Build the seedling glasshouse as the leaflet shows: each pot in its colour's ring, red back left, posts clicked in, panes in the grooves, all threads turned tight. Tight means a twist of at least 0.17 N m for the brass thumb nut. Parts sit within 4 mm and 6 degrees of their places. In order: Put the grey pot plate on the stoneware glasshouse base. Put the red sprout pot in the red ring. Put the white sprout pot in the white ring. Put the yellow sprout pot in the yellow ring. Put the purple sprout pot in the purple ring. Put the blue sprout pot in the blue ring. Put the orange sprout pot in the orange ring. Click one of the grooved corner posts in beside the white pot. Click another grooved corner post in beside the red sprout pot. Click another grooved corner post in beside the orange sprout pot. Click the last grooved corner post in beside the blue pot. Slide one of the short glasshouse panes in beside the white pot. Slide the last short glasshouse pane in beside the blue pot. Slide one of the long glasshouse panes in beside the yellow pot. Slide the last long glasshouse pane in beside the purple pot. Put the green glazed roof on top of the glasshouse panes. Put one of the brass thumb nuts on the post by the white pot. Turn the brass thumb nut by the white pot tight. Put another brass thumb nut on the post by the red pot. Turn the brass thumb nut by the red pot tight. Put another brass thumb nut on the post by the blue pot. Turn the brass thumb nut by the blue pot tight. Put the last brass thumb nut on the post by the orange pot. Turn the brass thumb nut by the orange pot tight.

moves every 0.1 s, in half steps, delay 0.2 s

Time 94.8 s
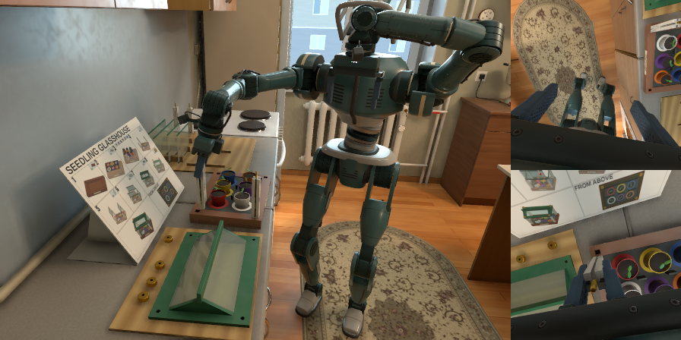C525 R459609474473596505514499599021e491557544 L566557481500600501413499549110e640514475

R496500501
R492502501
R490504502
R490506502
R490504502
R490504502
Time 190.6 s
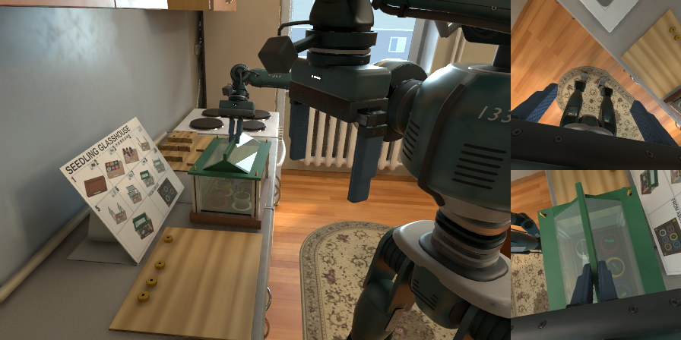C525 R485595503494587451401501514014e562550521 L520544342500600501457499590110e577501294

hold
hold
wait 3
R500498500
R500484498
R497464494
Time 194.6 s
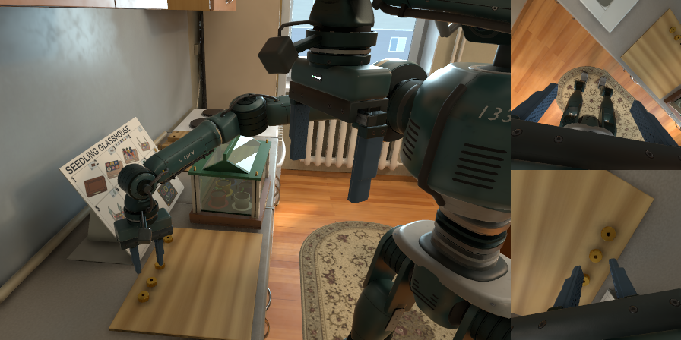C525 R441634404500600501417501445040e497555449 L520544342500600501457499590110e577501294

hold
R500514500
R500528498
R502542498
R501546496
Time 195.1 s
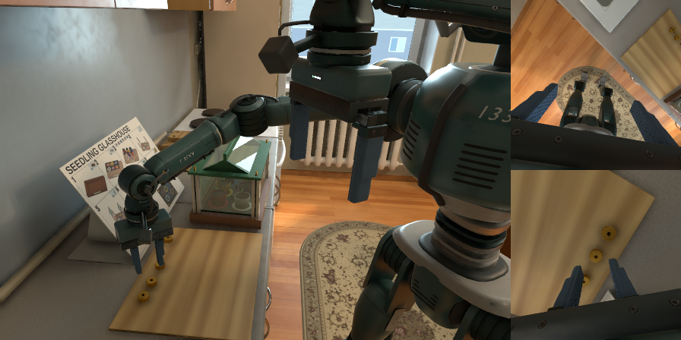C525 R441637405500600501416501445040e497557448 L520544342500600501457499590110e577501294

R500540498
R500528500
R500514500
hold
hold
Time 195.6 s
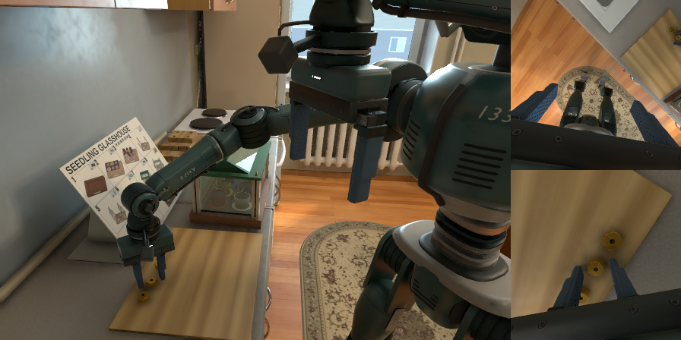C525 R441645404500600501417501445040e498562444 L520544342500600501457499590110e577500294

R500500500500500500460
hold
hold
hold
hold
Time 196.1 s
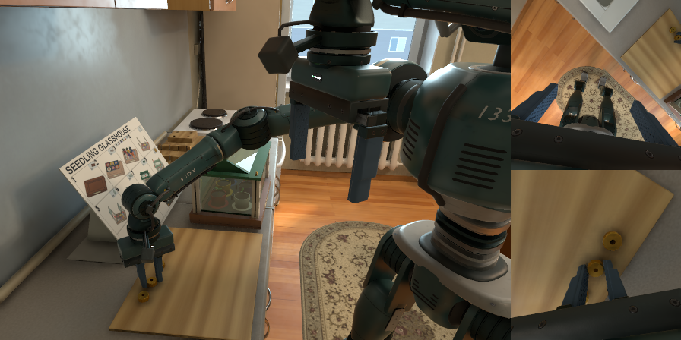C525 R441645404500600501417501445024e498562444 L520544342500600501457499590110e577500294

hold
R502484502
R505462505500496500500
R519436523500484500500
R538420542500472500500
R558418560500460498500e513438614
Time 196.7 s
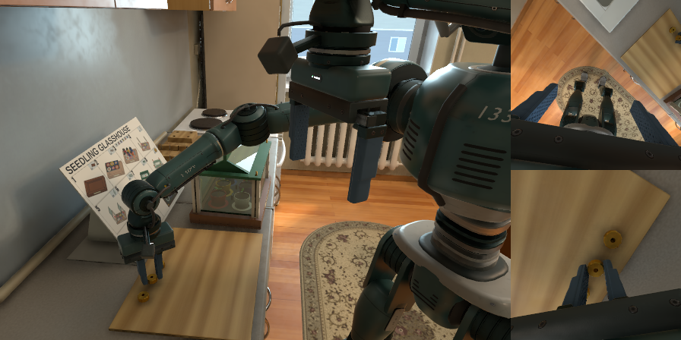C525 R442640405500600501418500443024e497557451 L520545342500600501457499590110e577501294

R571424574500450498500e526442617
R578434583502442498500
R581442587502440498500
R583450588502438498500
R581450587500438498500
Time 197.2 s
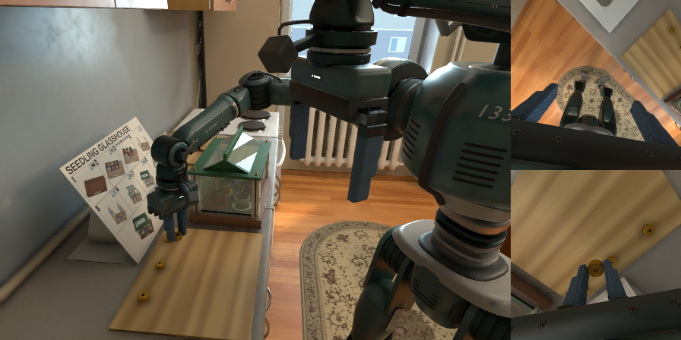C525 R459620423499600501449501414024e505544482 L520544342500600501457499590110e577500293

R584450590500436498500
R584452590502438498500
R584452590502438498500
R581452587502438498500
R578454583502440498500e607516562
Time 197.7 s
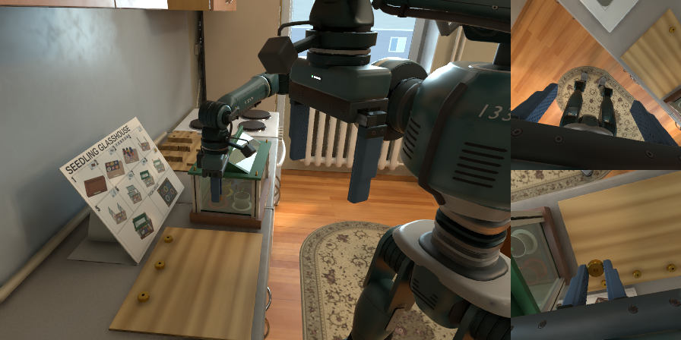C525 R481607446500600501503501400024e528542508 L520544342500600501457499590110e577500293

R571460576502446498500e600522545
R553470557500460498500e579522530
R533482535500476498500
R515492517502488498500
hold
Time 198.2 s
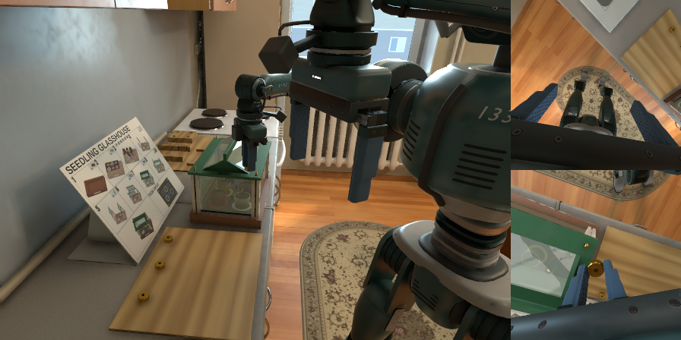C525 R498597465501600500547500412024e551547519 L520544342500600501457499590110e577500294

hold
R500500500
hold
R502502502
R505504503
R507506505
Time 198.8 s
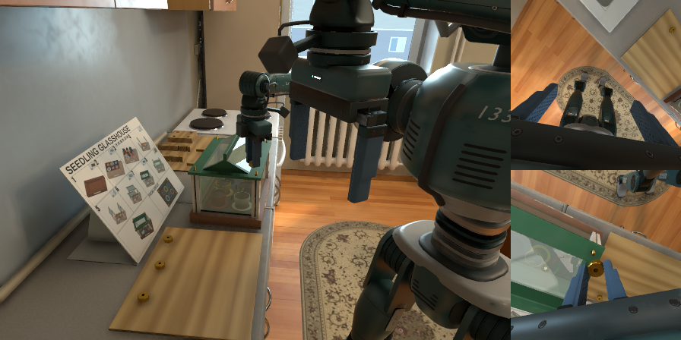C525 R500596466501600501550500413024e551547519 L520544342500600501457499590110e577501294

R507508505
R507510505
R507508505
R505508503
R504510501
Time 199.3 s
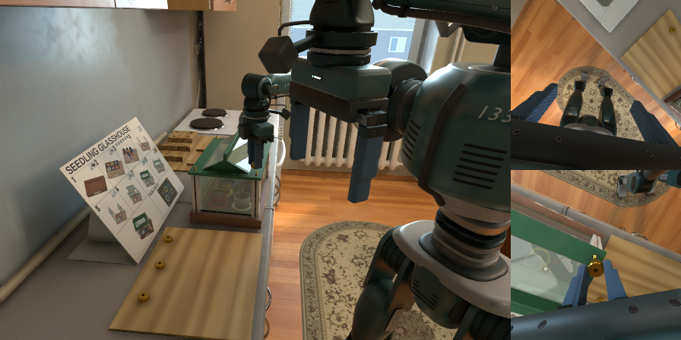C525 R501598467502600501550500413024e554547520 L520544342500600501457499590110e577501294

R502512502498500500500
R500510502
R500510500
R500512500
R500512500
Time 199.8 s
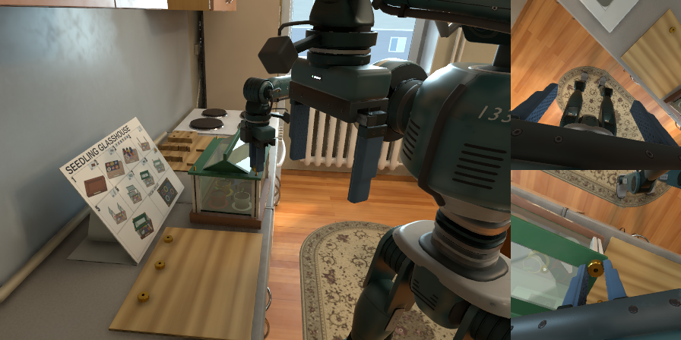C525 R502601468501600500550499413024e555547520 L520544342500600501457499590110e577501294

R500508500
R500504500
hold
hold
R500502500500514500500
R500502498500536502500
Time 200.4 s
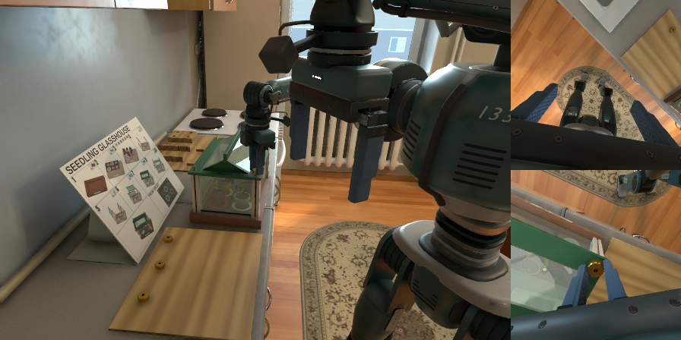C525 R502603468501600500550500413024e555547520 L520544342500600501457499590110e577500294

R500500498500568500500
R500500500500596500500e500502500
R500500500500610500500
R500500500500612500500e500508498
R500502500500614500500
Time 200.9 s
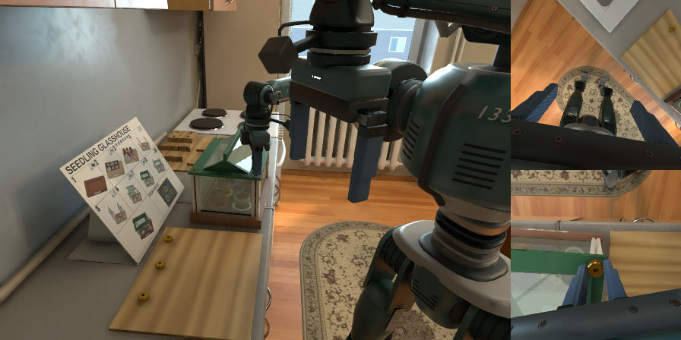C525 R502603468501600501496501400024e555547520 L520545342500600501457499590110e577501294

R500502498500614500500
R500502498500612500500
R500502498500612500500e500506500
R500502498500614500500
R500502498498614500500
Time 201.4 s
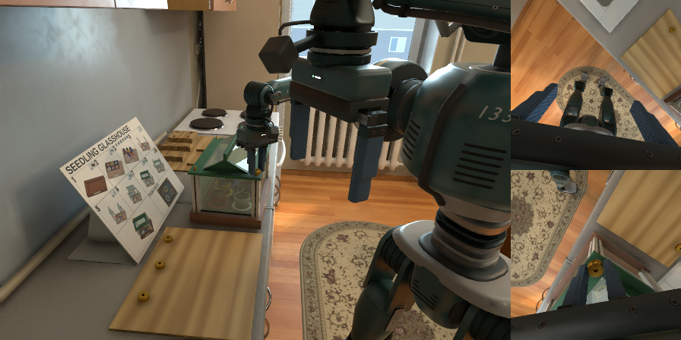C525 R502603468501600501412501453024e555548520 L520544342500600501457499590110e577500294

R500502498498612500500
R500502498498612500500e500504498
R500502498500614500500
R500502498498614500500
R500502498498612500500
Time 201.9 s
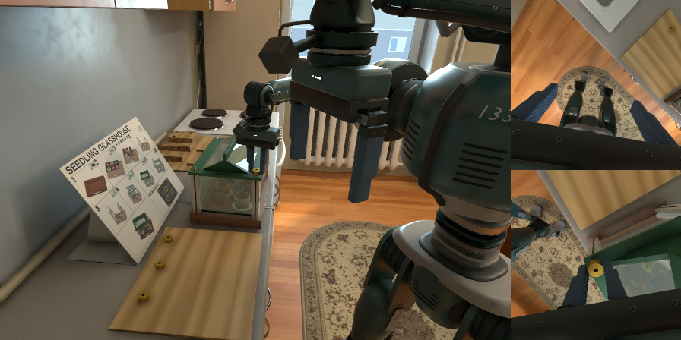C525 R502603468501600501415500553024e555548520 L520545342500600501457499590110e577501294

R500502498500612500500e500504500
R500502498500612500500
R500502498498614500500
R500502500498614500500e502500500
R498502500500612500500
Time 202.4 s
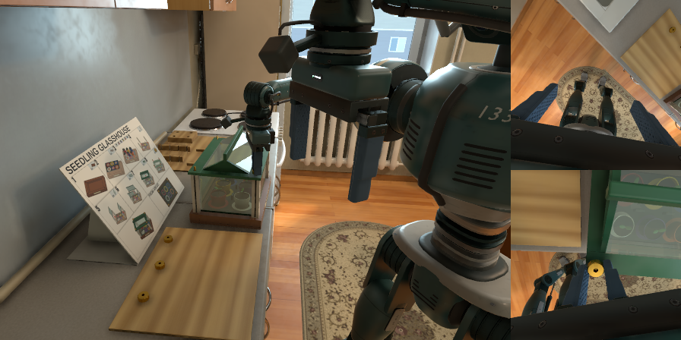C525 R502603468501600501504499600024e555548520 L520544342500600501457499590110e577500294

R498502498500612500500e500508500
R500502498500614500500
R500502500498612500500
R500502500500612500500
R500502500500612500500e500500500
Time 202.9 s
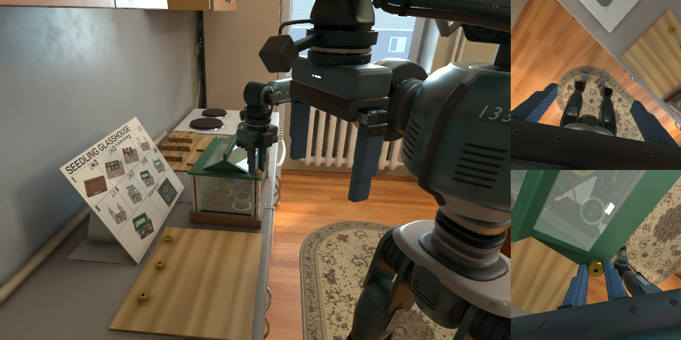C525 R502603468501600501588499547024e555548520 L520544342500600501457499590110e577500294

R500502500500610500500
R500502500500590500500
R500502500500566500510e500506498
R500502500500536500508
hold
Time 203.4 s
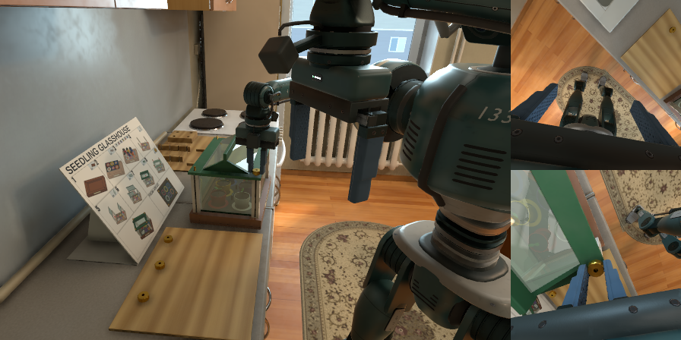C525 R502603468501600501591499458025e555549520 L520544342500600501457499590110e577500294

hold
R500500500500492500500
R500500500500454500500
R498500500500412500500
R500500500500392500500
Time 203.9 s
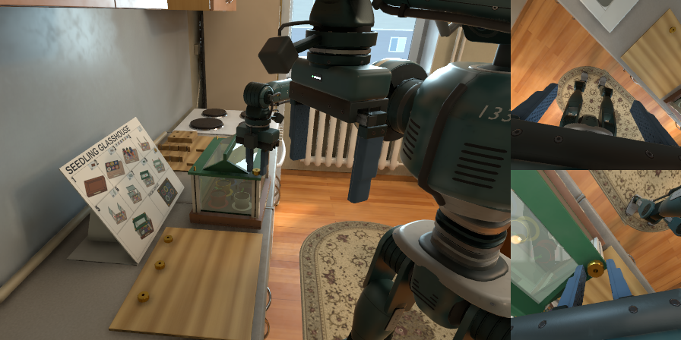C525 R502603468501600501589499454032e555549520 L520544342500600501457499590110e577500294

R500500500500388500500e502502502
R500498500500390500500
R500500500500388500500
R500500500500390500500e502502502
R500500498500388500500
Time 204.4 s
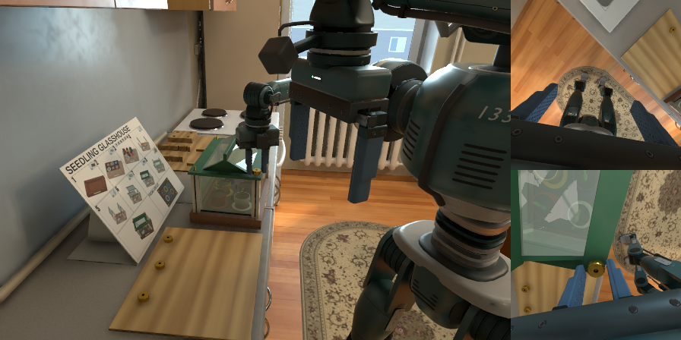C525 R502603468501600501588499548032e555548520 L520544342500600501457499590110e577501294

R500500500500388500500
R500500500500388500500
R500500500500388500500e502504500
R500500500500390500500
R500500500500388500500
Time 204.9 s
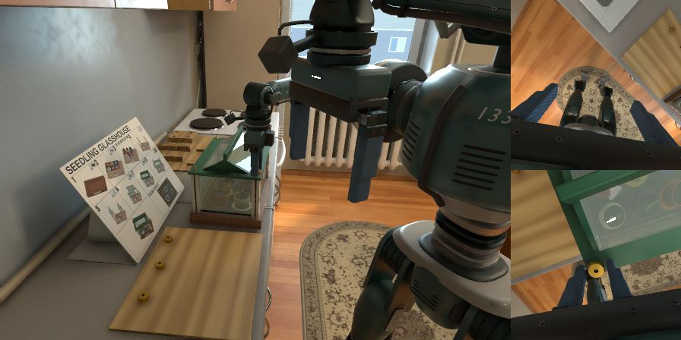C525 R502603468501600501504499600032e555548520 L520544342500600501457499590110e577501294

R500502500500388500500
R500500500500388500500e502500502
R500500500500390500500
R500500500500388500500
R500500500500388500500e500504498
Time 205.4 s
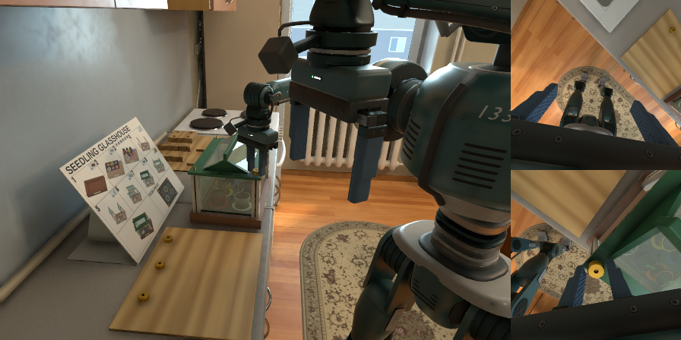C525 R502603468501600501416500554032e555548520 L520545342500600501457499590110e577501294

R500500500500388500500
R500500500500388500500
R500500500500388500500
R500500500500390500500e500500500
R500500500500388500500
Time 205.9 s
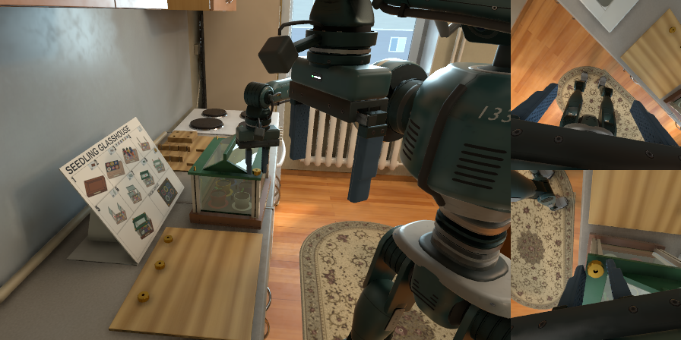C525 R502603468500600501410501456032e555547520 L520544342500600501457499590110e577501294

R500500500502388500500
R500500500502390500500e498502498
R500500500500388500500
R500500500500386500500
R500500500500394500500
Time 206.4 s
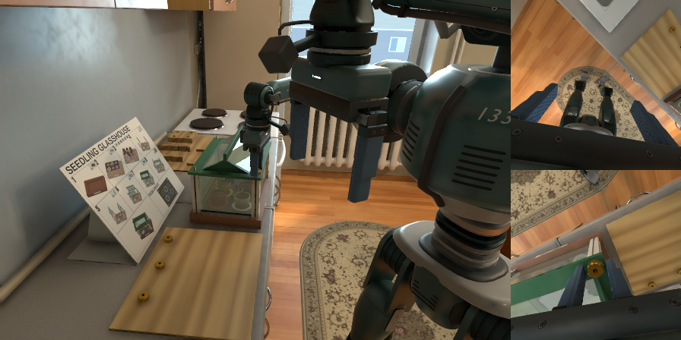C525 R502603467500600501491501400032e555547520 L520544342500600501457499590110e577501294

R500500500500434500500e500504498
R500500500500476500500
hold
hold
R500498500502516500468
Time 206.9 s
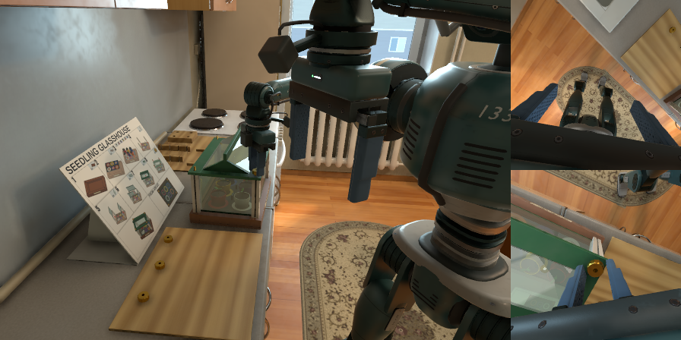C525 R502603467500600500550500414032e555548520 L520544342500600501457499590110e577500294

R500496502502536498500
R500496502500568498500
R500498500500598500500
R500498500500612502500e502506500
R500498500500614500500
